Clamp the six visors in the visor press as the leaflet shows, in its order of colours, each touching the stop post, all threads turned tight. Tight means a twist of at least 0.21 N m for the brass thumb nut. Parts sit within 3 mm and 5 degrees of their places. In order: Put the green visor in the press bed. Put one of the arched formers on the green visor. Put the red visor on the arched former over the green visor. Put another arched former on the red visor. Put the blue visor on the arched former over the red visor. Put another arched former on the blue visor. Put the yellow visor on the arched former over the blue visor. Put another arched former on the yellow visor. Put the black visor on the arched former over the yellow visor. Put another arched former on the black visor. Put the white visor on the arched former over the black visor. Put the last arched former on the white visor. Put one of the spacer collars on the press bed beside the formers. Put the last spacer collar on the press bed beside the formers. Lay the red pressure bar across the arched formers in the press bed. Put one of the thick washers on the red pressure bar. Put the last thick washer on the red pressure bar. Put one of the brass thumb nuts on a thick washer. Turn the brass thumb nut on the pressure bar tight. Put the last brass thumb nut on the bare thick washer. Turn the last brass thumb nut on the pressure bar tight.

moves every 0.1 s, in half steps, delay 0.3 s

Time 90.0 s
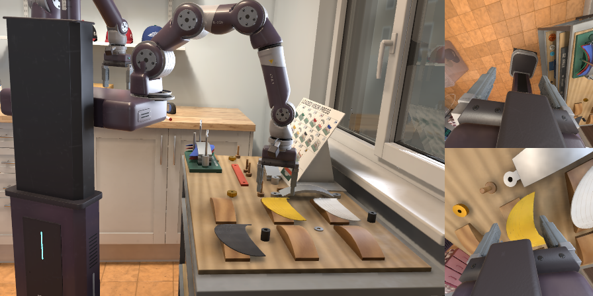C514 R544601531499600500599501484086e516480537 L398544656500600501595500470094e373442610

R497498499
hold
R500498500500500500460
R500498500500500500460
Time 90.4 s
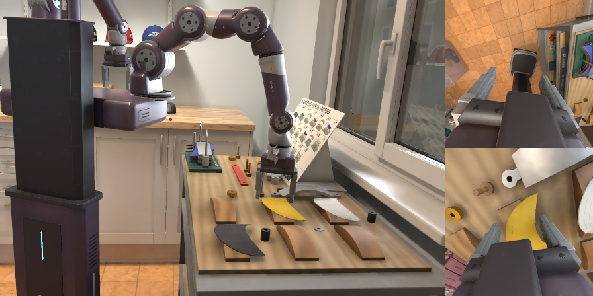C514 R544605531500600500599500484086e517483537 L398544656500600501595500470094e373442610

R497498499500500500460
R497498499500500500490
R497498499500500500490
R497498499500500500490
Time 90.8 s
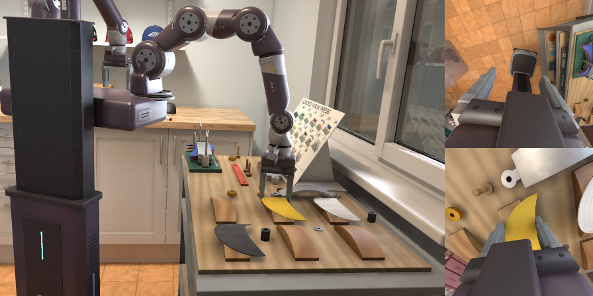C514 R544605531500600500599500484066e517484537 L398544656500600501595500470094e374442610

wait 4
R498476501
R496454505500504500500
R482444527500526500500
R467444551500548500500
